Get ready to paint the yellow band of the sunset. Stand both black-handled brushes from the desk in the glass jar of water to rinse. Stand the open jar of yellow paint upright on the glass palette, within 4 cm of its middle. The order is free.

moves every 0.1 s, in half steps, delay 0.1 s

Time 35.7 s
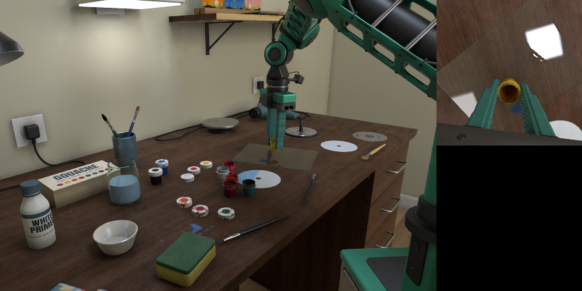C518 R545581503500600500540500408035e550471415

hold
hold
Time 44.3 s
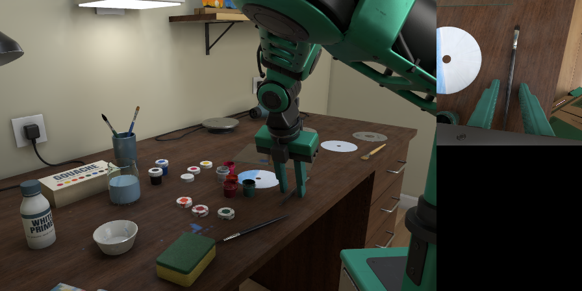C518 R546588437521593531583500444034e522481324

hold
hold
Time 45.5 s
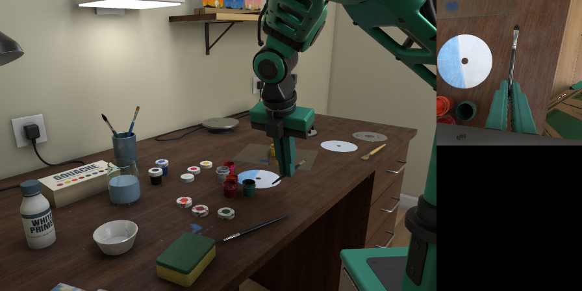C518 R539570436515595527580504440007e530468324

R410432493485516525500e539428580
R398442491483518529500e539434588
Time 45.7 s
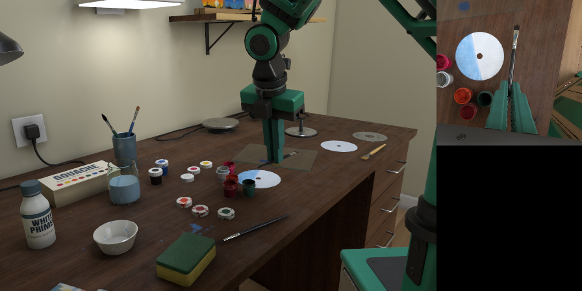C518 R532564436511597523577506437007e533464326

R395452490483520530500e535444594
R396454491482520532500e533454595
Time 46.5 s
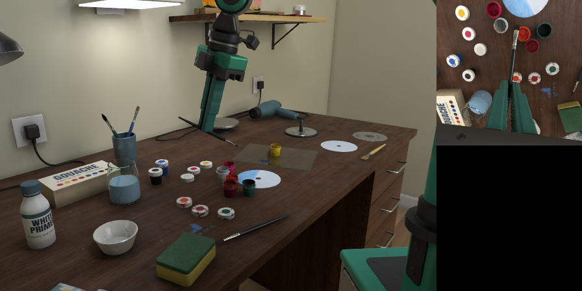C518 R489544434471596500549515414007e550444353

R411462497482520532500
R414462496482520532500
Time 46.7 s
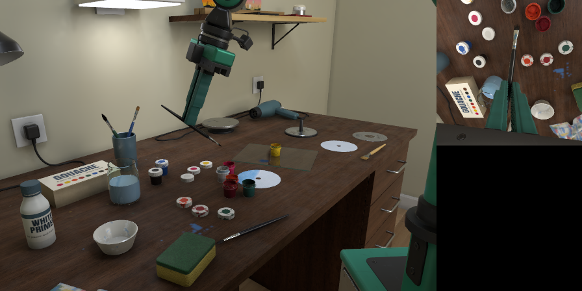C518 R482542434464593498543515411007e550443355

R416464496485520531500e492514556
R418466497485520531500e486518550
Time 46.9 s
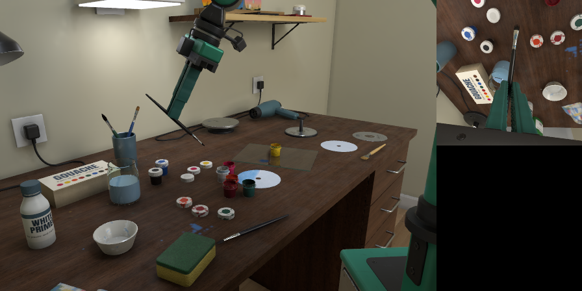C518 R473538434454588495535513407007e552442359

R418468497483520530500e484520547
R420470498482520532500e485520546
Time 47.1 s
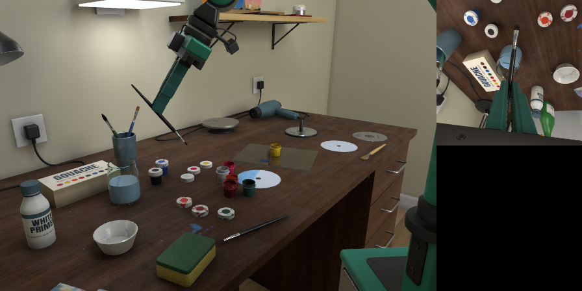C518 R464534434445583494527511404007e552443361

R422478496485518531500e482522541
R422484496485520531500e475526535
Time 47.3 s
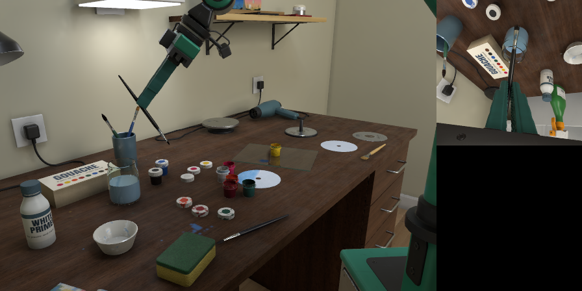C518 R456531433436576493520507402007e552443364

R419496493486518527500
R416506488489514522500
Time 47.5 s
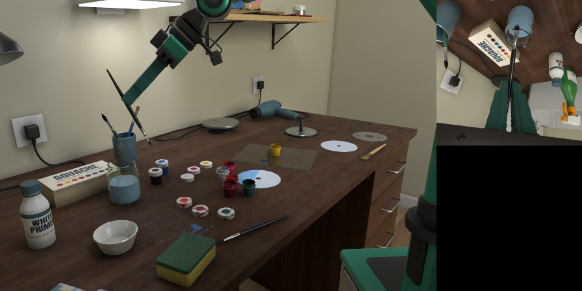C518 R448530433428569493513504401007e551444365

R429512488494508513500
R451512488
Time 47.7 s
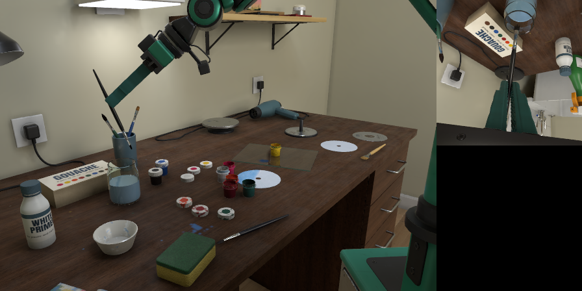C518 R438531432423564494508500400007e547447366

R476510491
hold
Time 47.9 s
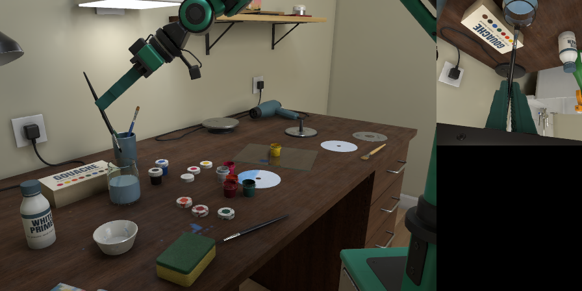C518 R435532431423563494508500400007e545449366

hold
hold
R501520498
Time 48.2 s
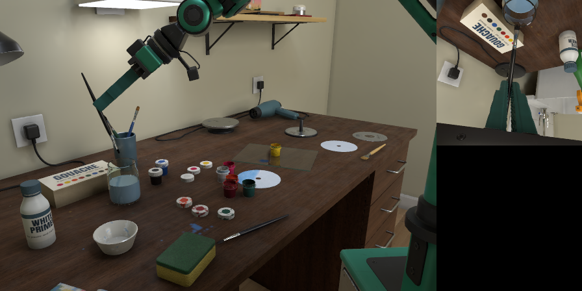C518 R435532431423563494508500400007e545449366

R501546498e468536524
R506576500e459544528
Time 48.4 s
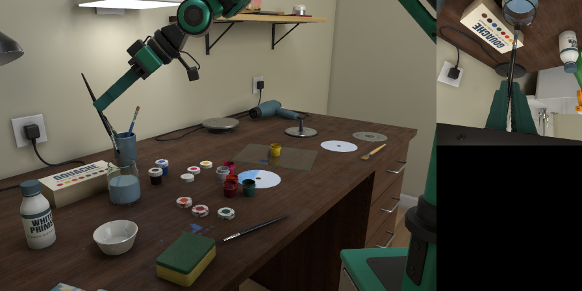C518 R435535431423563494508500400007e543450366

R515590498e458548531
R520590502e461548534
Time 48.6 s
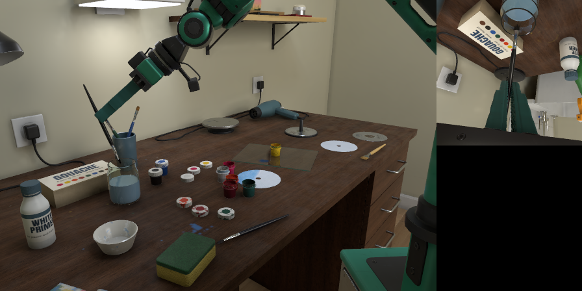C518 R436543431423563494508500400007e540454366

R519578499e465546536
R515560500e472540533
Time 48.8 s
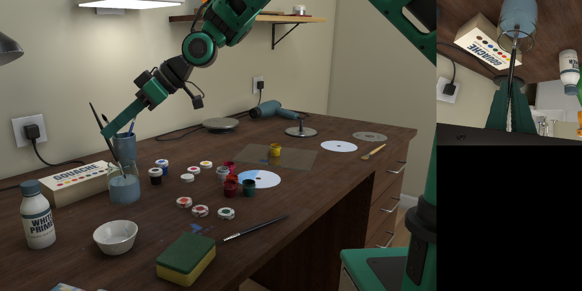C518 R437550432422563494508500400007e539455367

R511540499500500500527e477534531
R505518497
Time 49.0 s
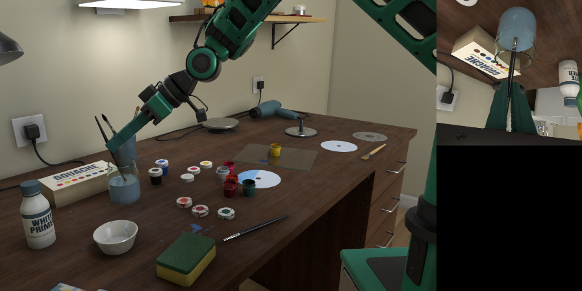C518 R439557432422563494508500400007e536458368

hold
hold
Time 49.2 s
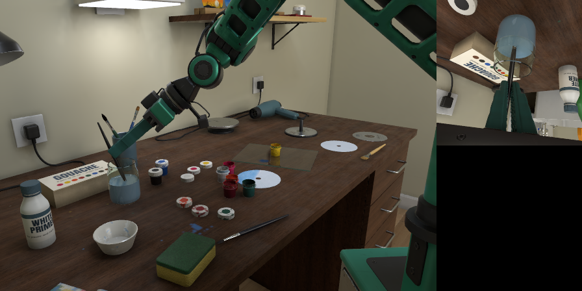C518 R440560432422563494508500400007e535459369

R501498498
hold
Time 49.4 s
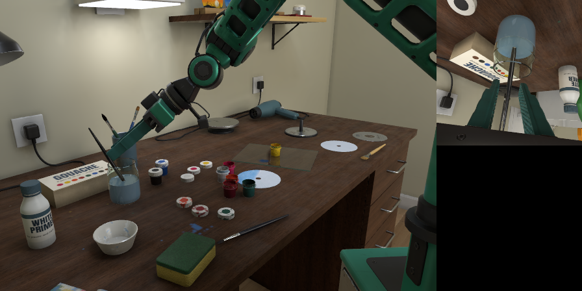C518 R440560432422563494508500400034e535459369

R502496499
R517486499
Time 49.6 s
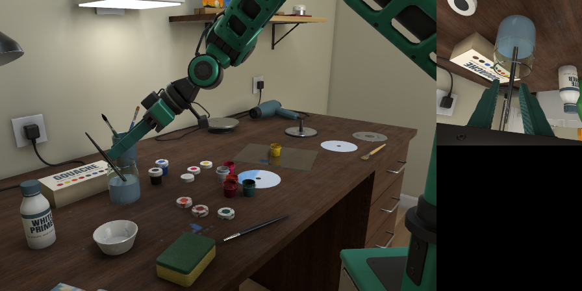C518 R440560432422563494508500400034e535459369

R536476498
R563468491502498499500
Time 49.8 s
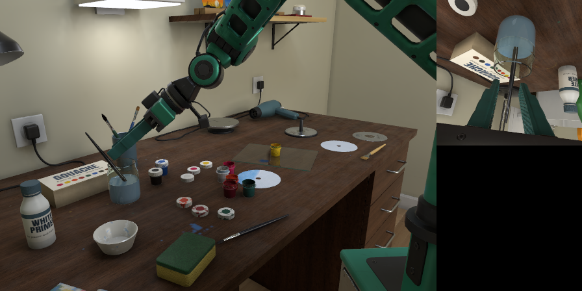C518 R441559432423563494508500400034e536458369

R580472482501496496500
R594486471503490490500e527476508
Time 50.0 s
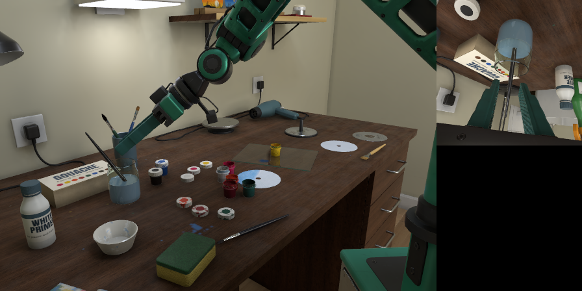C518 R449555431423563494509501400034e543451367

R598506464504484485500e519484507
R603516455508480479500e515488504
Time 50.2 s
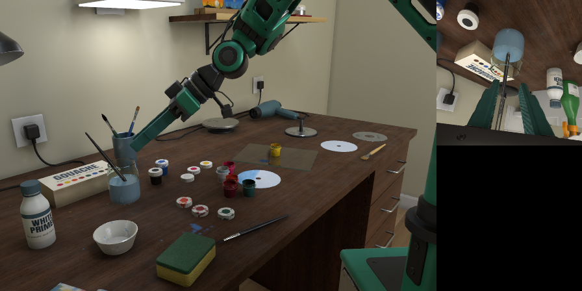C518 R456554430424565493510501401034e544450367

R603520453506478479500e515488504
R599522452506478479500e511492505
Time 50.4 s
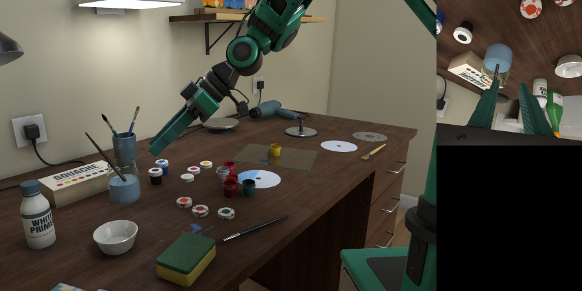C518 R467556425429570490517503402034e548446365

R601524454506480479500e512492503
R604524451507480477500e513490499
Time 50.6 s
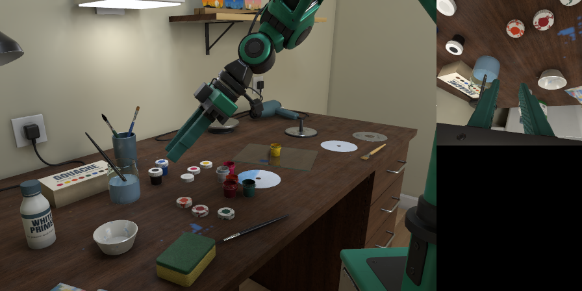C518 R477558421435575487524504403034e551444363

R603522453507478477500e511492499
R603522455507478477500e509494496
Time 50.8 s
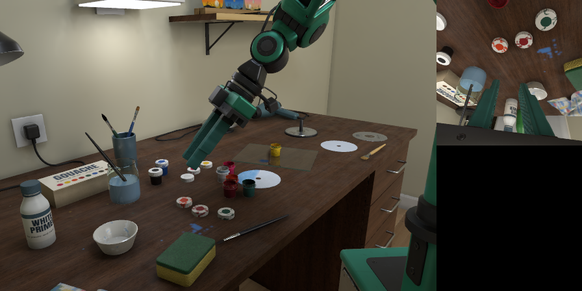C518 R488561416441579484531504405034e554441360

R603524453507478477500e506496495
R600534456507480477500e497502495
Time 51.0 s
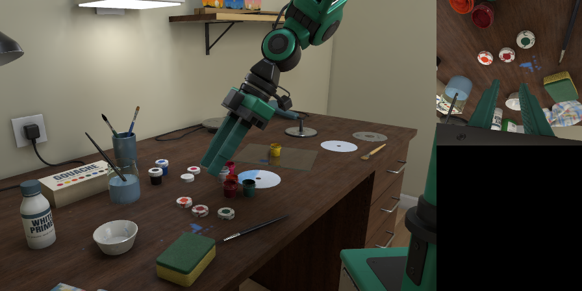C518 R498563412448584482539504408034e557439358

R598542458506480479500e484510497
R583552466506482481500
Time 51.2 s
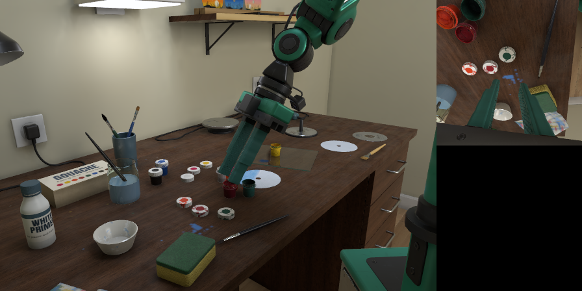C518 R509566407456588480545503411034e560437355

R567556471505484483500
R548550478503490488500
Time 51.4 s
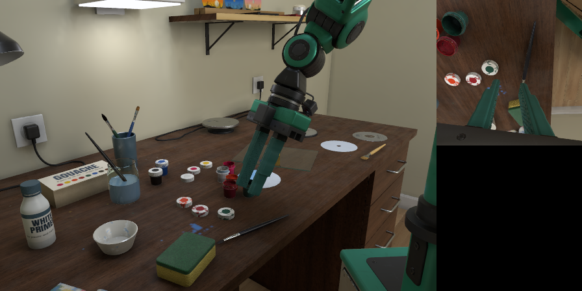C518 R519573403464591479552501415034e558438353

R530536484
R514518494
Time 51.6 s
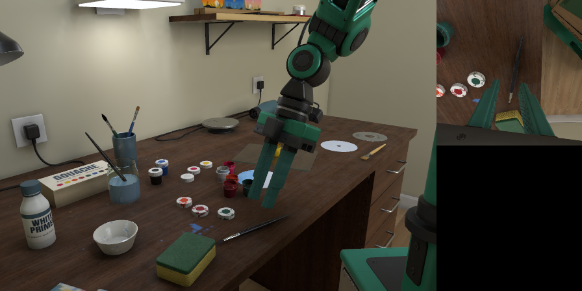C518 R523578401467592479555500416034e556439353

hold
R501496498502500499500
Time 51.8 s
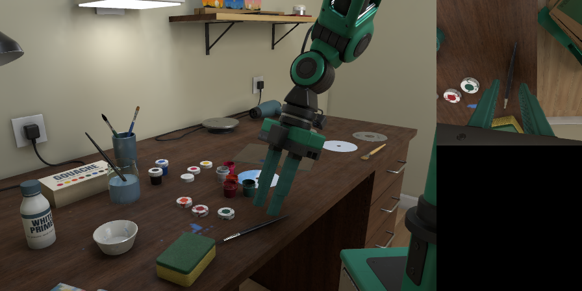C518 R525580401468592479555500416034e555440354

hold
hold
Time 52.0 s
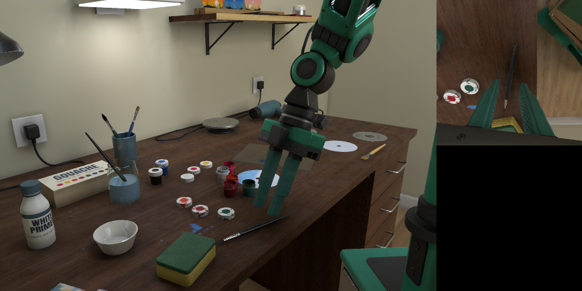C518 R525580401468592480555500416034e555440353

hold
hold
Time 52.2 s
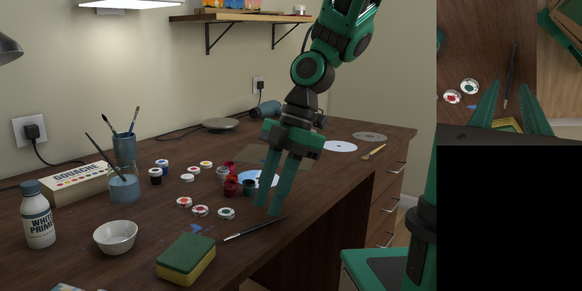C518 R525580401468593480555501416034e555440353

R499516498500498500500
R499534498e443546540
R501540498
